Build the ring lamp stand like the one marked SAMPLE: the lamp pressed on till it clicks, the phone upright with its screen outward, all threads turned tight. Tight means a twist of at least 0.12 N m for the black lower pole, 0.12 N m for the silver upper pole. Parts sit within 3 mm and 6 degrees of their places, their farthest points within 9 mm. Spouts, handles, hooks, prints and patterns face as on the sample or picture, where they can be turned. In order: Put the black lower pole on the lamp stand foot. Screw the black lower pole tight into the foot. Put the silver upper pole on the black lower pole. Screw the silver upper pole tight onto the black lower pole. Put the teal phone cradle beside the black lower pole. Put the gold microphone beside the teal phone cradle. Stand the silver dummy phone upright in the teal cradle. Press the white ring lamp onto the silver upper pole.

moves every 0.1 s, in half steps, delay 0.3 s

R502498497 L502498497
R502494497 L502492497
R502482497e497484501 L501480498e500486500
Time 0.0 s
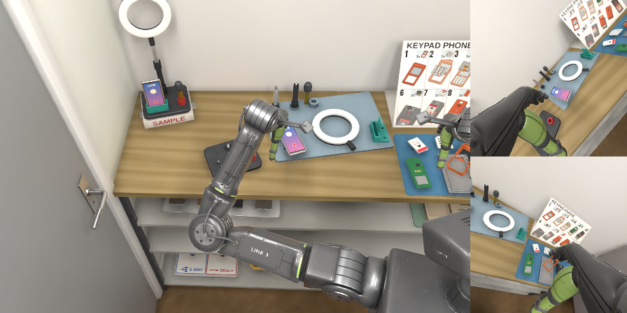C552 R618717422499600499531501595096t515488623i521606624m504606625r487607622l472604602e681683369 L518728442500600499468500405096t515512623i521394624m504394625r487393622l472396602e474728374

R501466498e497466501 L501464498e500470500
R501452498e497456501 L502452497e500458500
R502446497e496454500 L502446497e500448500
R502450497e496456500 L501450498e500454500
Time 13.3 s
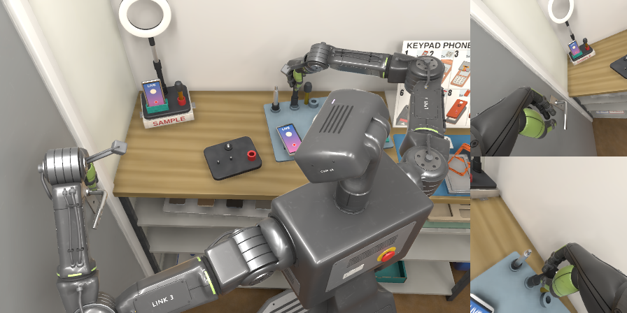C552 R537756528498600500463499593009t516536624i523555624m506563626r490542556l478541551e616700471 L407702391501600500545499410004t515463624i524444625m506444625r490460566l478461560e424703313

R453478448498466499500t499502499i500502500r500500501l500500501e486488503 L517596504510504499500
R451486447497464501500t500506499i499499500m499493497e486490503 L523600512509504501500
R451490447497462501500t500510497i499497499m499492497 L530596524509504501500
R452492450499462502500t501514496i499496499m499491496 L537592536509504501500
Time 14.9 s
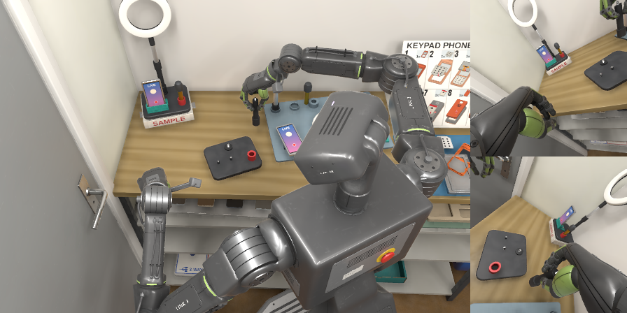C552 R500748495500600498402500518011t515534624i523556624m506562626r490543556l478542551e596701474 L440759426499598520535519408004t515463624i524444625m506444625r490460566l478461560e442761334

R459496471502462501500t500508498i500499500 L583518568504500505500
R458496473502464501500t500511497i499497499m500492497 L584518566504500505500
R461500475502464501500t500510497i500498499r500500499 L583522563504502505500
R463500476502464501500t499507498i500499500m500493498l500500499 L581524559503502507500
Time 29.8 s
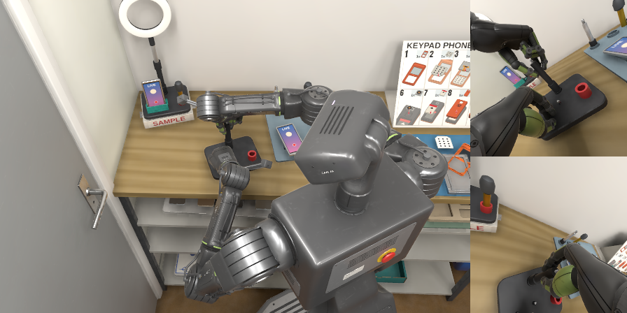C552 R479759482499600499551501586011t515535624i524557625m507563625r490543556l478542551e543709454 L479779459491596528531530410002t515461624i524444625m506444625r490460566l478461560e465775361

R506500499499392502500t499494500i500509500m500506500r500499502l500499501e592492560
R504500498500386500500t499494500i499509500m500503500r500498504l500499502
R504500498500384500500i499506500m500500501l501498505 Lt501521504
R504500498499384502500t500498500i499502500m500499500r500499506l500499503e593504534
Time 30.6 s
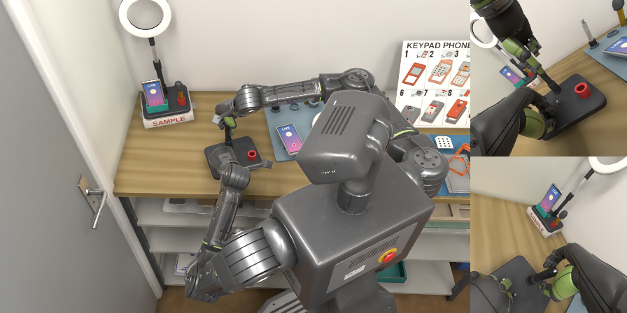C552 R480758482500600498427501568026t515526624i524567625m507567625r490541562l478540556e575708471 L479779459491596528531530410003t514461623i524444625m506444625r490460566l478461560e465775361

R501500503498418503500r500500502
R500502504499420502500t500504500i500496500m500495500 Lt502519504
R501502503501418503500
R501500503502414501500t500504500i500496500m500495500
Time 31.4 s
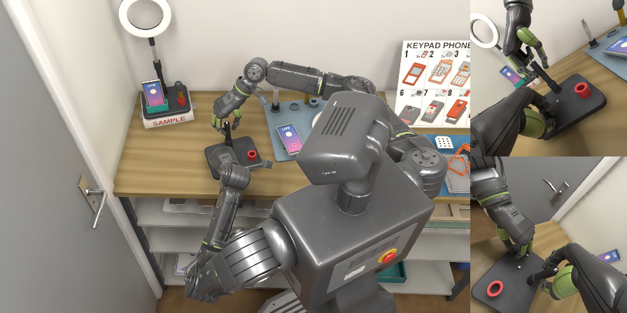C552 R480758482499600498412498452017t515531624i524563625m506564626r490540566l479539560e568715469 L479779459491596528531529410002t515461623i524444625m506444625r490460566l478461560e465776361

R502500504503544499500t500501500i500498500m501498500e554492523
R503500502500570500500t501506498i500495499m500496498r500500498l500500499
R500498500499582502500t502512496i499492498m500493497r500500497l500500497 Lt501517504
R500500500499582502500t502516494i499491497m500491496l501500497e553470518
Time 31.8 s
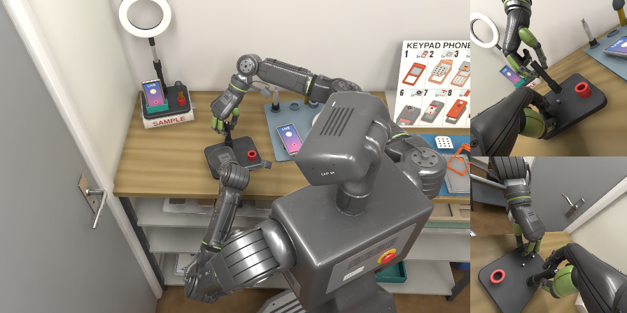C552 R480758482499600499414499449016t515533624i524563625m506564626r490540566l479539560e568714468 L479779459491596528531529409002t515461623i524444625m506444625r490460566l478461560e465776361

R500498500500578500500r500500497 Lt502517504
R498498499498576499500m500491497r500500497l501501497
R498498499497578501500e502490501
R497496501499582502500r500500497
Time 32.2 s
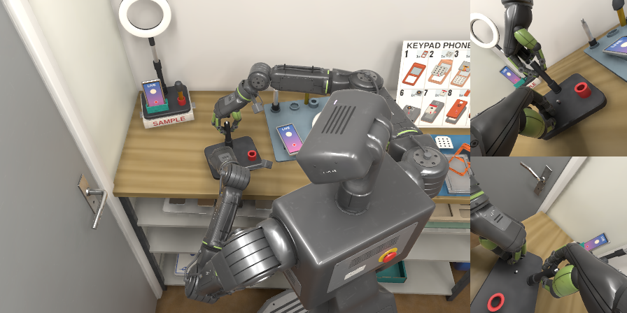C552 R480759482499600499400499505011t515536623i524560625m507563625r490540563l479539557e579708472 L479779459491596528531530409002t515461623i524444625m506444625r490460566l478461560e465775360

R497498501500588500500r500500497l500500498
R497498501498600499500
R496496502498610499500r500501498l500500498e423486479
R496496502498612499500
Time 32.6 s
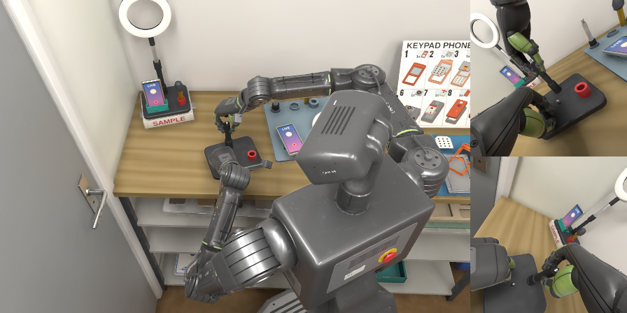C552 R480759482499600499421500561011t515536623i524560625m507563625r491540560l479540554e577706472 L479779459491596528531529409002t515460623i524444625m506444625r490460566l478461560e465775360

R497496505499612497500 Lt501518504
R497496505499614497500r499501499l500501499e399500447
R500496504501608498500 Lt501519504
R501496503501588498500
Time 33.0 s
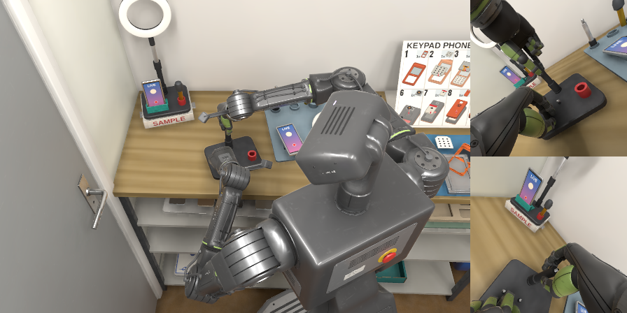C552 R479759482499600498489502599011t515535623i524559625m507562625r491541558l479540552e559705465 L479779459491596528531530409001t515460623i524444625m506444625r490460566l478461560e465775361

R501496503498562499500t501515495r500501499l500501499
R503496502500532500500 Lt501520504
R503496502500510500500 Lt500520504
hold
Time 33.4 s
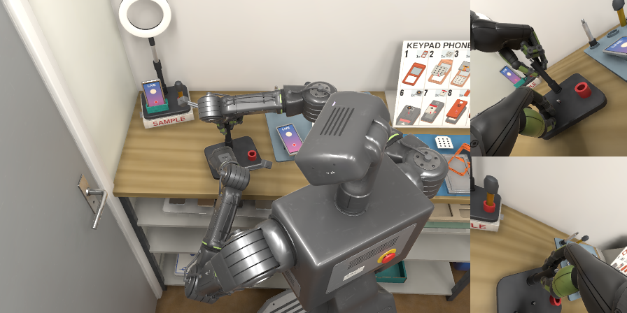C552 R479759482499600499552502586011t515535623i524559625m507562625r490541557l479541551e543707454 L479779459491596528531530410002t516460624i524444625m506444625r490460566l478461560e465776361

hold
R501496503500476500500t501511497i499496499m499494498r500501500 Lt500520503
R501496503500450500500t500503499i500499499m500498499r500501500 Lt500521503
R503498502499422502500t500499500i500501500m500501500r500499500e568484553
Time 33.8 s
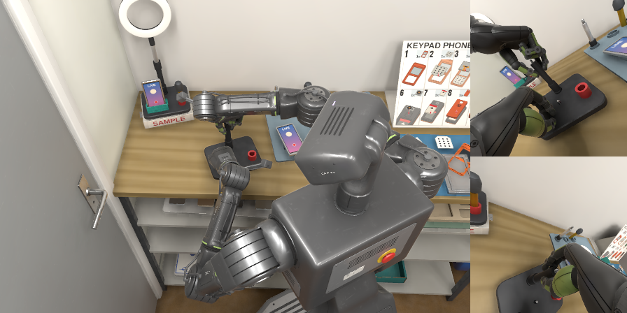C552 R479759482499600499556502583011t515535624i524559625m507562625r490542556l478542551e541707453 L479779459491596528531530410002t515461624i524444625m506444625r490460566l478461560e465776361

R503498502499400502500t500497500i500504500m501504500r500499500
R503498499499390502500t500496500i500505501m500505500
R504502498499388502500i500504500e598496547
R504502498499386502500 Lt500521504
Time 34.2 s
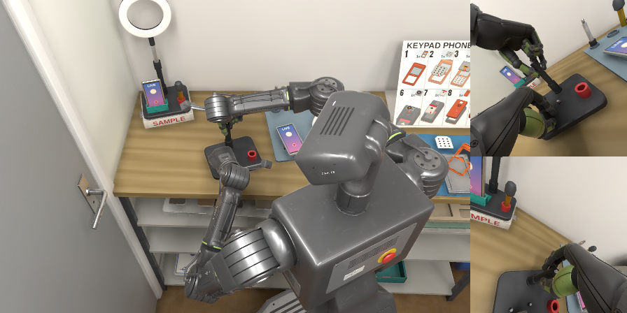C552 R479759482499600499506501600015t516532624i524561625m506563625r490542556l478542551e555705463 L479779459491595528531530410003t515461624i524444625m506444625r490460566l478461560e465775361

R503502499499388502500t500498500i500502500r500500503l500499503
R502502501501400503500t500498500r500499503e560504517
R502502501501414503500i500502501r500499507l501498506
R501500503499420502500t500498501l500499504
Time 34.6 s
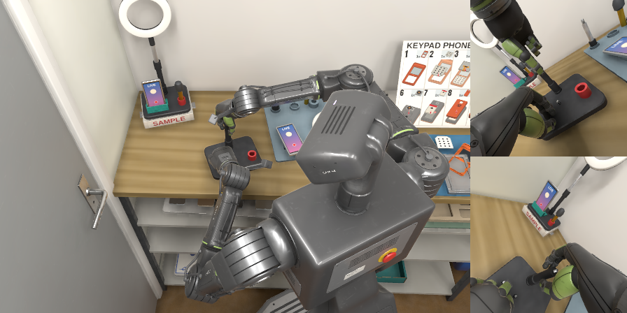C552 R480758482500600498431501572022t515529624i524565625m506567625r490542557l478541551e574705471 L479779459491595528531530410002t515461624i524444625m506444625r490460566l478461560e465775361

R501502503499422502500l500500503
R501502503499422502500t500499500r500500502l500500502
R501502503500420500500t500506500i500494500m500495500r500500503l501499503
R501500503500418500500
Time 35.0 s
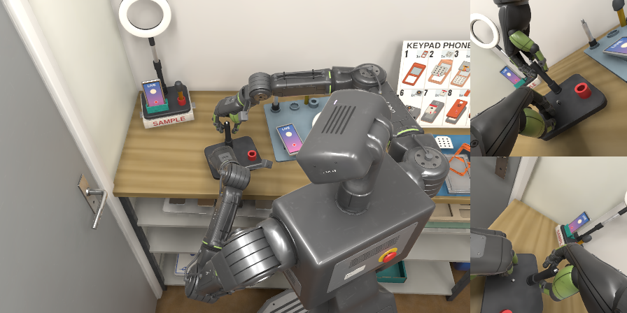C552 R480758482499600498402500519025t515527625i524567626m506567625r490540563l478540557e580708472 L479779459491595528531530410002t515461624i524444625m506444625r490460566l478461560e465775361

R499500502500416500500i500494500m500495500e436530478 Lt501522503
R499502502502422501500t500505500i499498500m500499500
R501502503502434501500t500505500
R501500503500474500500t500501499i499498499m500499499
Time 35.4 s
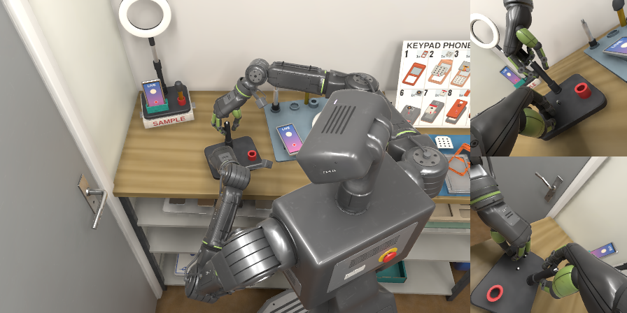C552 R480758483499600498408499460016t515532625i524562626m506564626r490540566l479539560e571714469 L479779459491595528531530410003t514461624i524444625m506444625r490460566l478461560e465775361

R502500501500522500500t500506497i499493498m500495498r500500499l500500499
R502500501501558498500t501512495i499491497m500493497r500500497l500500497
R502500501500576500500t501514496m500493498l501500497e576498526 Lt500521504
R502498501500582500500t502515495i499492497m499492497r500500497 Lt500520504
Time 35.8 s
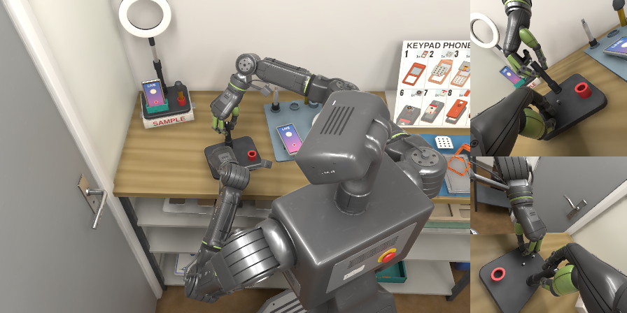C552 R480759482499600498418498443013t515533624i524560625m506563625r490540566l479539560e565715467 L479779459491596528531530410003t515461623i524444625m506444625r490460566l478461560e465775361

R500498500500580500500t502516495i498491497m499492497r500500497l501501497
R498498499500576500500t502517494m499491496e534462510 Lt501519504
R500498500502576501500r500500497 Lt501518504
R499498502500578500500r499500497l500500498e502460501
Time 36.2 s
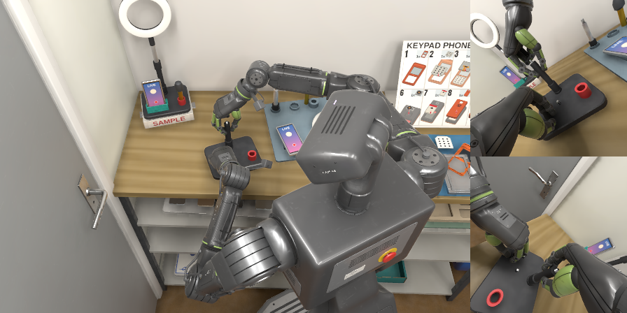C552 R480759482500600498400500497011t515535624i524559625m506562625r491540562l480539556e578713471 L479779459491596528531530410003t515461623i524444625m506444625r490460566l478461560e465775361

R497498501497580501500 Lt501518504
R497498501498584499500r500501497l500500498
R497498501498598499500e443482485 Lt501517504
R496498502500608500500t502514495m500492497r500501498l500501499
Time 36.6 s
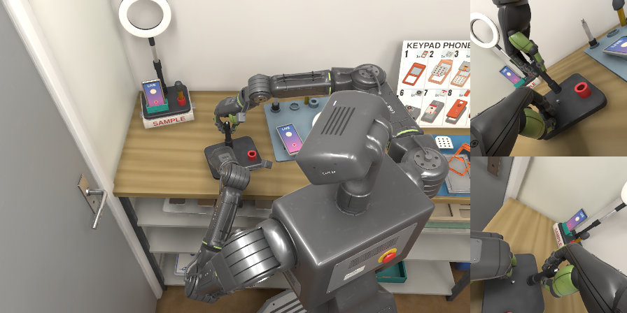C552 R480759482499600498414500551010t515535624i524559625m506562625r490540559l479540553e578705472 L479779459491596528531530410002t515461623i524444625m506444625r490460566l478461560e465775361

R498498503500612500500t502516494m500491497r499501499l500501499 Lt502516504
R497496505500614500500r499501499e402502456
R497496505499614497500t502517494l500501499
R500496504499604497500r500501499 Lt502516504
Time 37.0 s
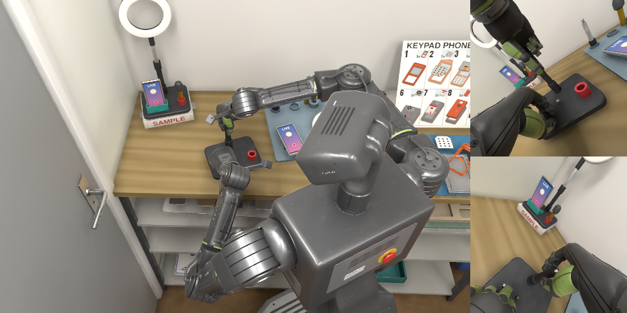C552 R479759482499600498473501596011t515535624i524559625m506561625r490541557l479540552e563704467 L479779459491596528531529409002t515460623i524444625m506444625r490460566l478461560e465775361

R501496503500582500500
R501496503500546500500t501511497i499495499m500495498 Lt502515504
R502498501500498500500t500502500i500499500m500499500e502490501
R502498501500452500500t500498500i500502500m500502500r500499500
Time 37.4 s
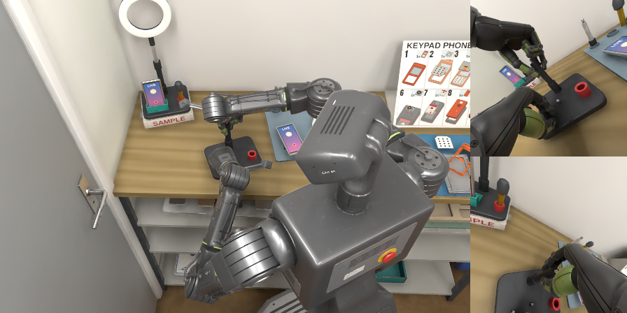C552 R479759482499600499545502589011t515534624i523558625m506561625r490542556l478541551e545706456 L479779459491596528531529409001t516460623i524444625m506444625r490460566l478461560e465775360

R502498501500416500500t500496500i500503500m500503500
R502500501499394502500t500494499i500507499m500506499r500499502l500499501 Lt501515504
R504502500499388502500t500494500r500500504l500499504e597490553
R506502499499388502500i500505500m500503500r500499504l500499503
